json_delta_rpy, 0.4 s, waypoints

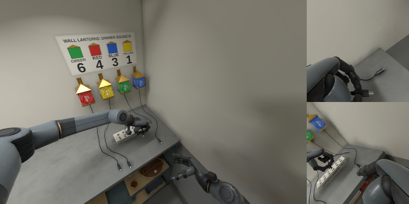R 391 -89 111, 11 93 -34, 94 -21 -26, 96, tips 17 -13 122, 29 106 123, 6 107 125, -18 107 121. L 599 81 99, 3 -8 -100, -60 79 -8, 1, tips 17 -31 108, 25 -54 109, 6 -44 66, -13 -42 59. Base. Camera 137 3 678, 80 3 -59, 3 -100 0

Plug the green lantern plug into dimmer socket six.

{"right": {"position": {"x": 0.0, "y": -0.1, "z": -0.1}}, "left": {"position": {"x": 38.2, "y": 12.8, "z": 16.6}, "rotation": {"roll": 4.4, "pitch": -15.6, "yaw": -3.9}, "grip": 0.00, "thumb": {"thumb_x": 1.2, "thumb_y": -4.3, "thumb_z": -1.3}, "index": {"index_x": 0.0, "index_y": 4.2, "index_z": -2.5}, "middle": {"middle_x": 0.0, "middle_y": 0.0, "middle_z": 0.7}, "ring": {"ring_x": 0.2, "ring_y": 0.2, "ring_z": 0.5}}}
